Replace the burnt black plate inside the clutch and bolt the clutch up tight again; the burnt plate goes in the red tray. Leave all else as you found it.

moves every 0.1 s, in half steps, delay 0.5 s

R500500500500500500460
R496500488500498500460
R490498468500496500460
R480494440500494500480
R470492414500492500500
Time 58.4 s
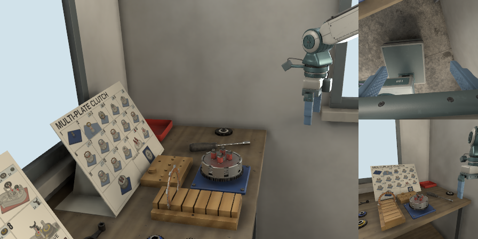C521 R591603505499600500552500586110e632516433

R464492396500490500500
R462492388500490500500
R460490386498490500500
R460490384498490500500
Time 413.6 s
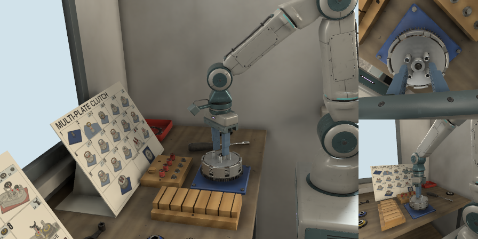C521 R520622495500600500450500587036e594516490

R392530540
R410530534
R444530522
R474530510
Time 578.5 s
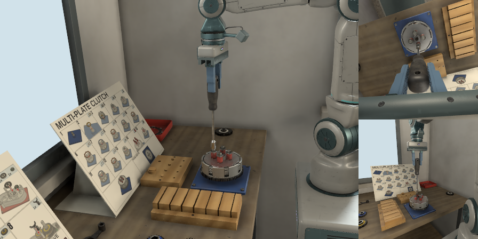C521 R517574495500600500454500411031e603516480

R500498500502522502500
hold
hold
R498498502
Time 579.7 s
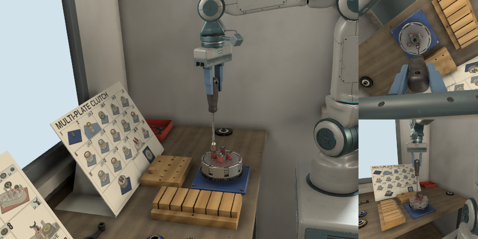C521 R517576495500600499432499427031e603516480

hold
R498502500
R496504504
R494506504
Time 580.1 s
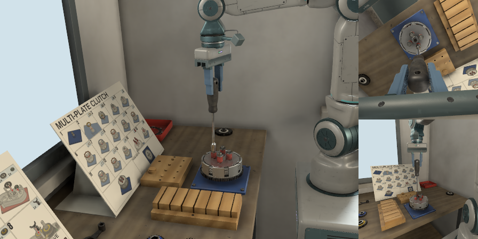C521 R517576495500600499435499424043e603516481

R492508504
R494506504
hold
hold
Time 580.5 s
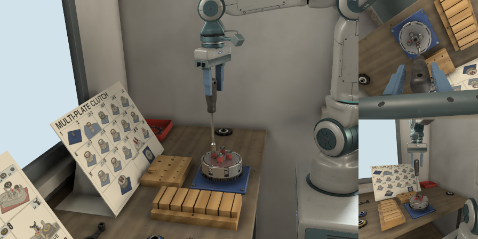C521 R516576495500600500435500424043e603516481

R500500500500500500460
R498500502500500500460
R500500500500500500490
R500500500500500500490
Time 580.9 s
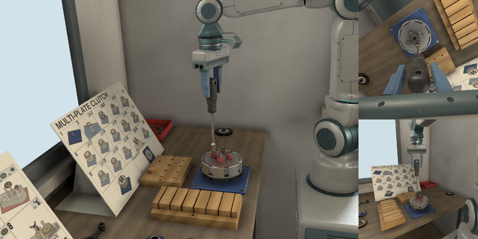C521 R515578496500600500434500424043e602516483

R500500500500500500490
hold
hold
hold
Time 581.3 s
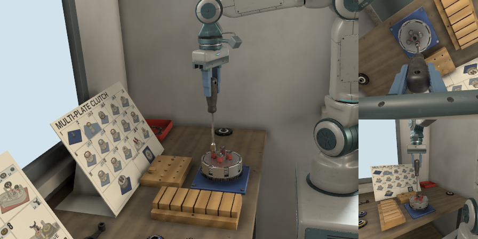C521 R515578496500600499435500424031e602516483

hold
R500500500502548500500
R500500500502596500500e500500486
R500500502500614500500
R500500502500614500500
R500500500502614500500
R500500500502616500500e498502484
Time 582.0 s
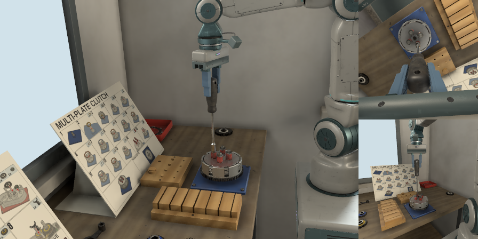C521 R515578496500600500432500427031e601516483

R500500500500616500500
R500500502500616500500e496504482
R500500500500616500500
R500498500500616500500e492504468
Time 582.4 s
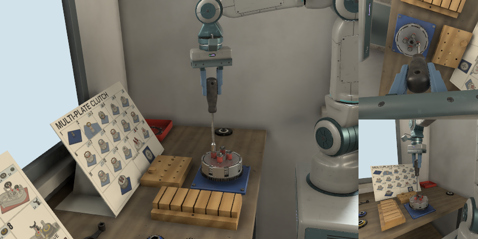C521 R515578496500600500400500502031e601516481

R500498500500616498500e486506456
R500498500500616498500
R502498500500616500500e478518434
R502498500500616500500
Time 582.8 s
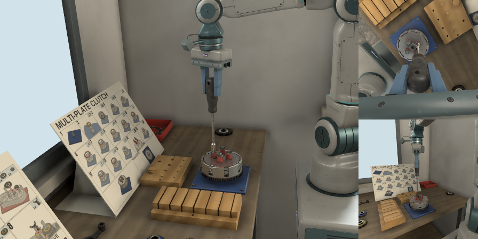C521 R515578496500600500437500578031e601516478

R502498498500616498500e460530418
R500498498500616498500
R500498498500616500500
R502496500500614500500e446548430
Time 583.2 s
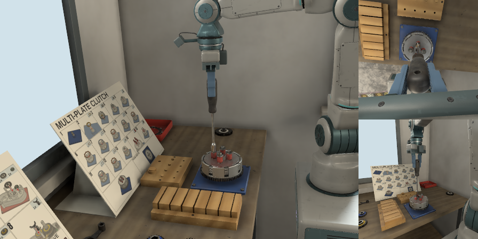C521 R515578496500600500518500598031e598518469

R502496500500614500500
R500496498500616500500
R500496500500616500500e436558450
R500496500500616500500
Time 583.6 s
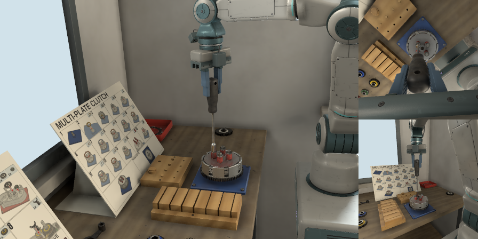C521 R515578496500600500587500549031e590524452

R500496500500616500500e462536478
R500496500500608500500e488512494
R502496500500570500500
hold
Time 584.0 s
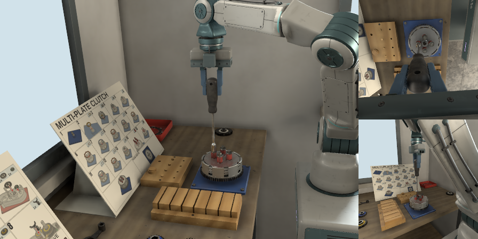C521 R515578496500600500594500466031e579535438

hold
R502496502498502500500
R502496502498500500500
R500496500500494500500
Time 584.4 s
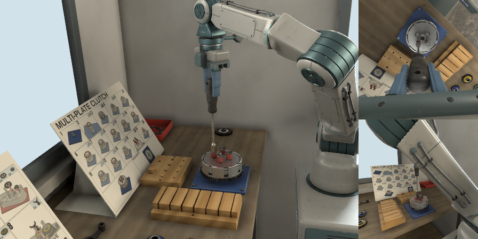C521 R515578496500600500542500409031e570543433

R500496498500486500500
R500494500
R500492500
R500490500
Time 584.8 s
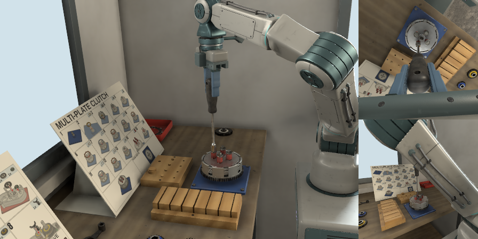C521 R515578496500600500538500407031e569544432

R502488500
R502488502
R500488500
R500488500e510488508
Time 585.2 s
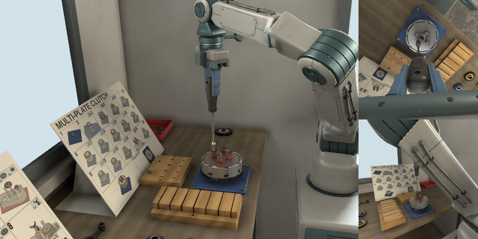C521 R515577496500600500544500410031e571542433

R500490500500492500500e524476516
R502494502500458500500e546458530
R502498500500420500500
R504500500500398500500
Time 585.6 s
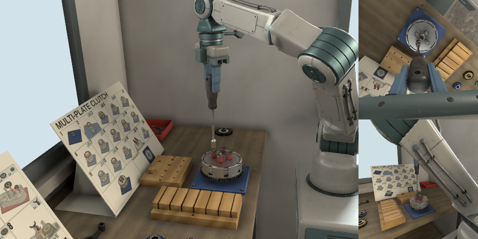C521 R515575496500600500544500410031e571542434

R506500498500390500500
R508500498500386500500e562454560
R508500498498384500500e558460564
R510500498498384500500e554464568
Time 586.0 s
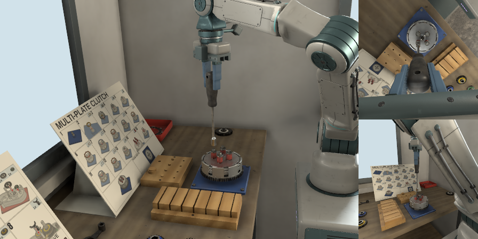C521 R515573496500600500562500421031e576536438

R512498498500384500500e550472564
R512498496500386500500e542478556
R512500494500386500500e534484546
R514500496500384500500e530490536
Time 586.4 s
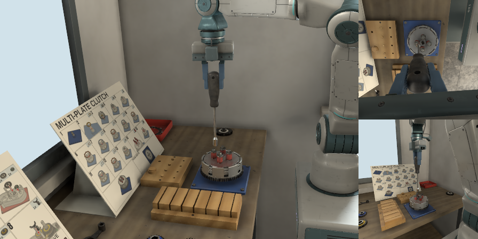C521 R517574496500600500600500493031e590526450

R516500496500384500500e526494526
R514500496500384500500e522496518
R514500496500384500500e518496514
R514500496500384500500e518498512
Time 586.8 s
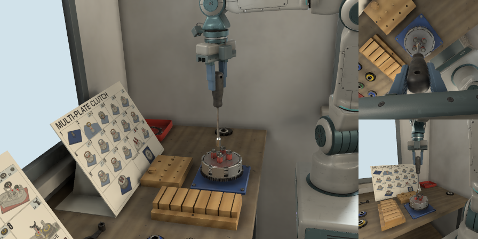C521 R519573495500600500570500571031e600519463

R512498496500384500500e516498512
R510498496500384500500e514498512
R510500498500384500500e514498510
R510500498500384500500e512498510
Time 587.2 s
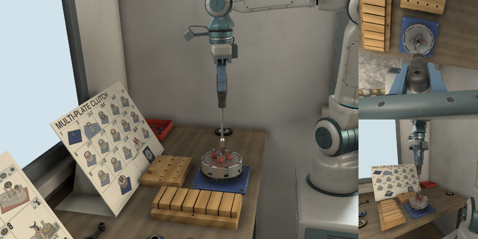C521 R522574494500600500491500600031e606517469

R508500498500384500500e512498512
R506500498500384500500e510498514
R504502498500384500500
R502502498500384500500
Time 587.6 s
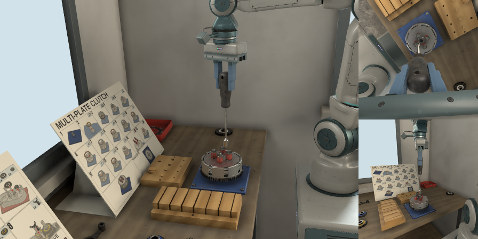C521 R525573493500600500418500557031e609517472

R500504500500386500500
R500502500500418500500
R500500500498464500500
hold
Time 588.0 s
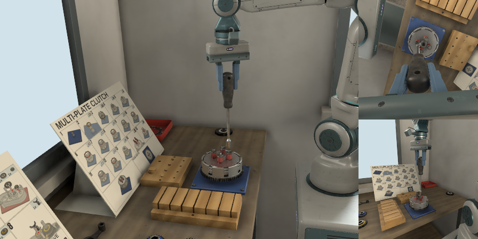C521 R526574493500600500403500475031e612517475

hold
hold
R500502500500504500500
R502504502500506500500
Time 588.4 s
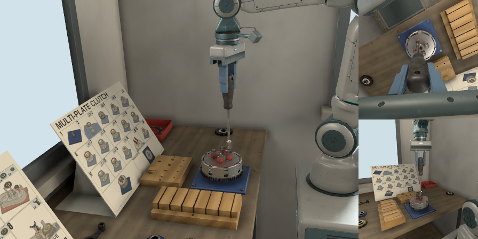C521 R526574493500600500441500419031e613516478

R502506502
R500508500502502500500
R498510500
R500510500500502500500
R500506502500534500500e498502490
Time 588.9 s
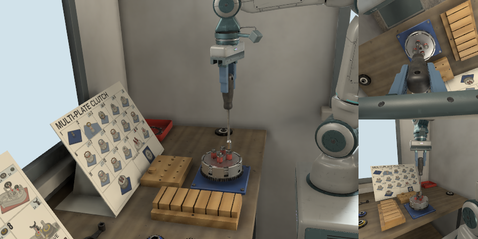C521 R526574493500600499441499419031e613516478

R502502500500578500500
R502500500502604500500
R500500500502610500500
R500500500500612500500e494502482
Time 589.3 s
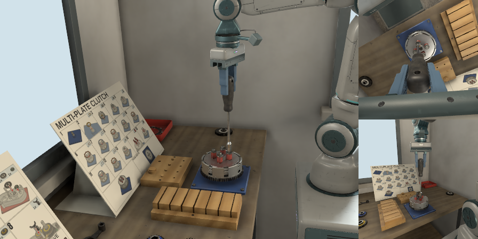C521 R526576493500600500440500420031e613516478

R500500500500612500500
R500500500502610500500
R500500500500610500500e492504474
R500498500500612500500
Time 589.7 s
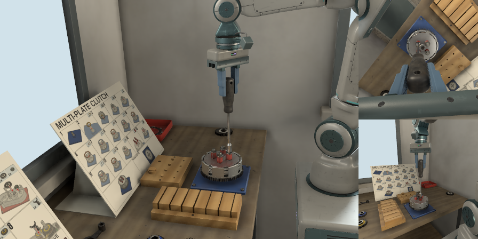C521 R527577493499600500409499457031e613517476

R500498500502612500500
R500498500502612500500e488508466
R500498502500612500500
R500498500500612500500e482514456
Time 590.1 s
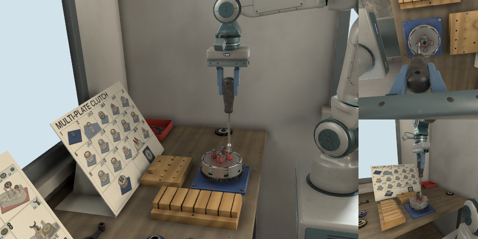C521 R527577493500600500408500538031e612517472

R502498500502610500500
R502498500502610500500e474520442
R500498500502612500500
R500496502500612500500e460530434
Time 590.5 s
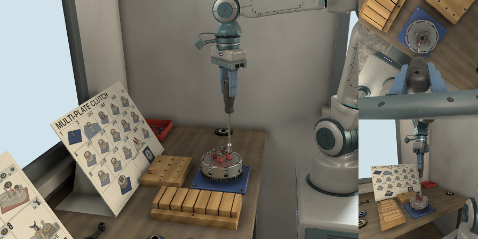C521 R527577493500600500466500594031e610518466

R500496502502612500500
R502498500502612500500e448542430
R502498500502610500500
R502498500502610500500e436552438
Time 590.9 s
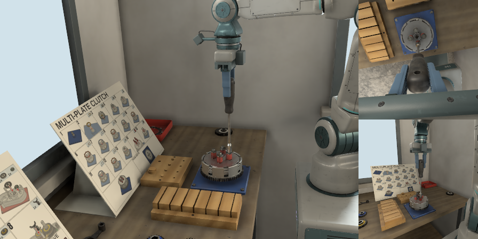C521 R527578493500600500547500588031e606522455

R500498500500612498500
R500498500500612498500e426560454
R502498500502610498500e448544470
R502498500502610498500e478520488
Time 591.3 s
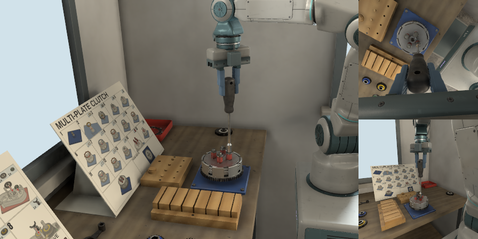C521 R527577493500600499597500524031e596529441

R502498502500610500500e492506496
R502498502500580498500e492506498
R502498500502536498500
R502498500
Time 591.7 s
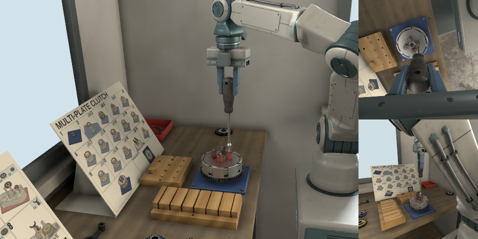C521 R526578493500600499583500444031e582540429

hold
R502498502500500498500
R502498502500494498500
R502498502500488498500
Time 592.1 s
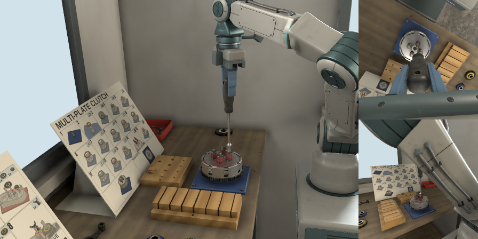C521 R526578493499600499525500403031e579544427

R502494500500488498500
R502490500
R502488500
R500488500
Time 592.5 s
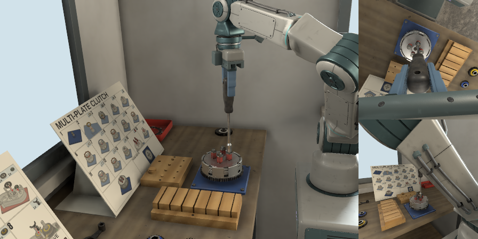C521 R526578493499600500521500402031e578544427

R498486500
R500486500e512486510
R500492502500468500500e546460528
R500496502500422500500
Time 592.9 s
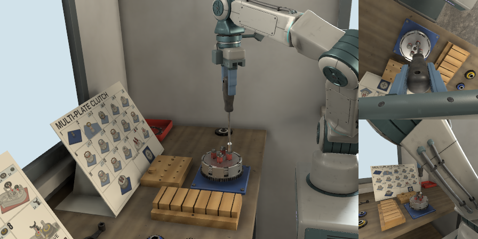C521 R527576493500600500528500404031e580542428

R498498500500396502500
R494500498500390502500
R492500496500390500500e552456564
R492500496498392500500e544462566
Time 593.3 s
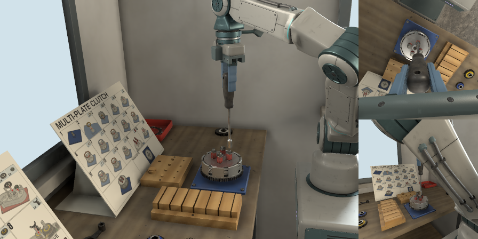C521 R526574493500600500528500404031e581541430

R492500496498392500500e538466568
R492500496500390500500e534470568
R490500496500390500500e526474566
R488500496500390500500e520480562
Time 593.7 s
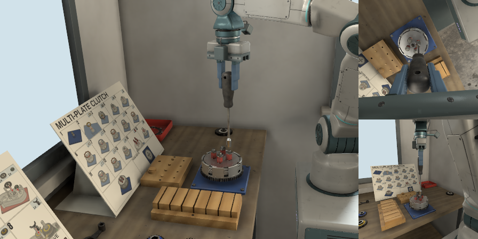C521 R526573493500600500582500443031e595529441

R490500496500390500500e514484558
R490500494500390500500e510488550
R490498494498390500500e504490544
R490500496498390500500
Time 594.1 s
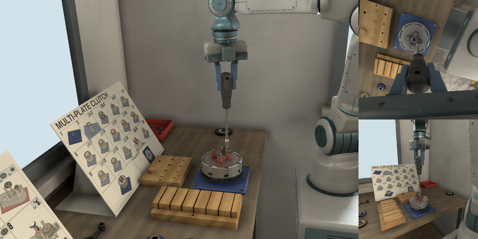C521 R524573492500600500598500522031e604521456

R490500496500390500500
R492500496500392502500
R492500496500392500500
R494500498500390500500
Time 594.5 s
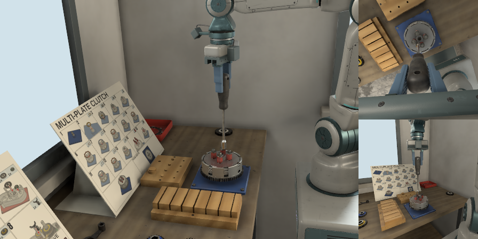C521 R522574490500600501550499587031e607518468

R496500498500388500500
R498500498500390500500
R500502498500390500500
R498504500498392500500
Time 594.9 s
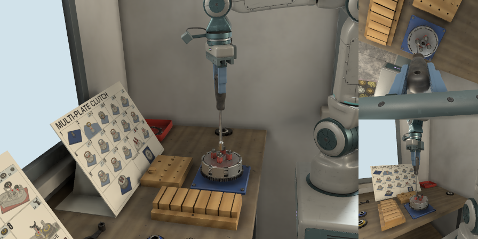C521 R520574489500600500471500596031e607516476

R500502500500422500500
R500500502500466500500
hold
hold
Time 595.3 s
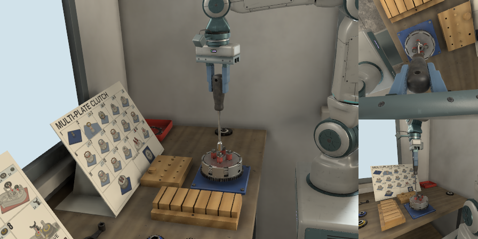C521 R519574489500600501410500543031e606516480

hold
R500498500500498500500
R500496502
R500500502
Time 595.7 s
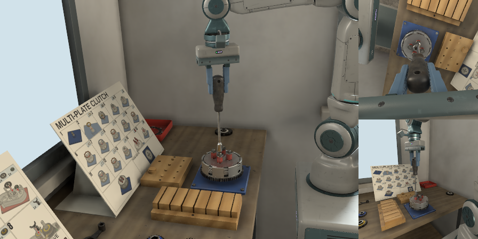C521 R519574489500600500401500489031e606516481

R500506500
R500510500
R500510500
R500506500500532500500e500500490
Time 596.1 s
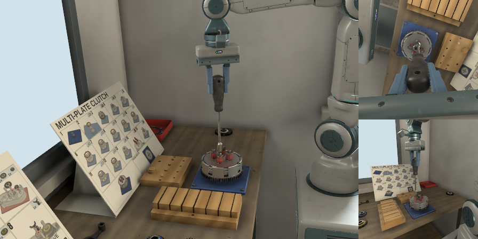C521 R519574489500600500401500488031e606516481

R500502500500578500500
R500500500502604500500
R500500498502610500500
R500502500500610500500
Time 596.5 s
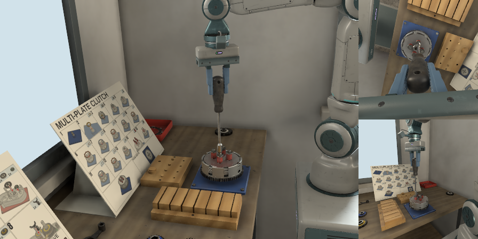C521 R519575489500600500401500488031e606516481

R500502500500610500500
R500500500500612500500e498502482
R500498498502612500500
R500498498502610500500
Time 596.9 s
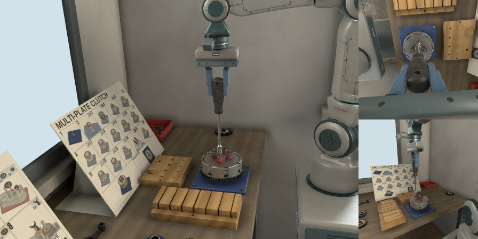C521 R519576489500600500406500535031e606516480

R500498500500610502500
R500498502500612502500e498504478
R500498500500612500500
R500498500502612500500e494506466
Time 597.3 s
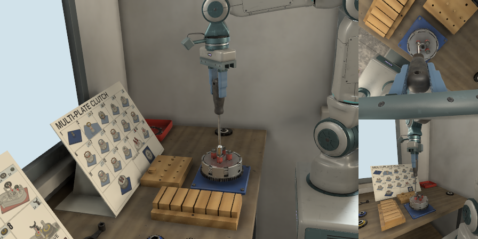C521 R519576489501600500462500593031e606516478

R500498500502610500500
R500496500502610500500e488510452
R500496500500610500500
R502498500502612500500e480520434
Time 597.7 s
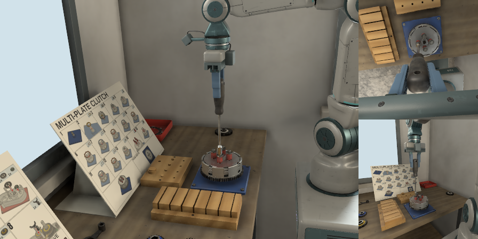C521 R519576489500600500543500590031e605517474

R502500500502612500500
R500500500500610500500e466534424
R500498502500610500500
R500498500500610500500
